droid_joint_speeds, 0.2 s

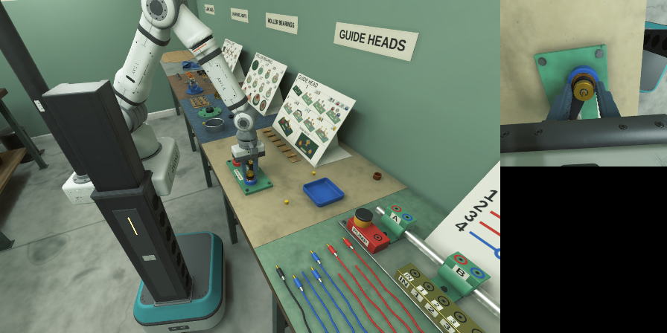R joints 107 33 121 0 26 58, -67 -425 65, 0 0 -100, -26 97 0, 33. Torso joints 568. Base. Camera -805 -400 637, 80 -3 -59, -8 -99 -6

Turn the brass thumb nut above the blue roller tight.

[0.00, 0.00, 0.00, -0.01, 0.00, -2.07, 0.70, 0.000, 0.000, 0.000, 0.00]
